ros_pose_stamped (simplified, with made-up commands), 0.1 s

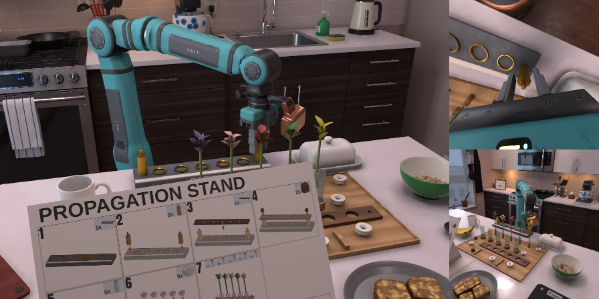R 381 341 66, 0 0 -100, -63 77 0, 36. Camera 1488 79 582, -90 14 -42, 15 99 -1
pose: {position: {x: 0.3815, y: 0.3406, z: 0.0655}, orientation: {x: 0.337, y: -0.941, z: 0.002, w: 0.003}}
gripper: {position: 0.0362}

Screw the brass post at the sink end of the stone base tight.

pose: {position: {x: 0.3816, y: 0.3408, z: 0.0659}, orientation: {x: 0.619, y: -0.786, z: 0.000, w: 0.004}}
